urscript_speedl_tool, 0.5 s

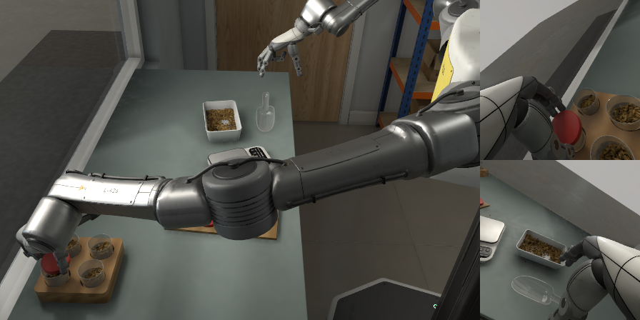R 132 682 1351, 0 99 -11, -100 0 8, 104, tips 9 -10 133, 26 113 134, 7 113 136, -11 43 72. L -399 766 652, -1 100 9, 78 6 -62, 55, tips 13 -14 134, 26 -85 136, 7 -85 136, -11 -44 67. Base. Camera 863, 0 61 79, 100 0 0

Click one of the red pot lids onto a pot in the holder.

speedl(in_tool([0.000, -0.001, 0.000, 0.00, 0.00, 0.00]), a=5) # right
rq_move(0) # right
set_thumb([0.000, 0.000, 0.000]) # right
set_index([0.000, 0.000, 0.000]) # right
set_middle([0.000, 0.000, 0.000]) # right
set_ring([0.000, 0.000, 0.000]) # right
speedl(in_tool([0.078, 0.104, -0.001, -0.11, -0.10, 0.00]), a=5) # left
rq_move(156) # left
set_thumb([0.000, 0.000, 0.000]) # left
set_index([0.000, 0.000, 0.000]) # left
set_middle([0.000, 0.000, 0.000]) # left
set_ring([0.000, 0.000, 0.000]) # left
set_base([0.000, 0.000, 0.000])
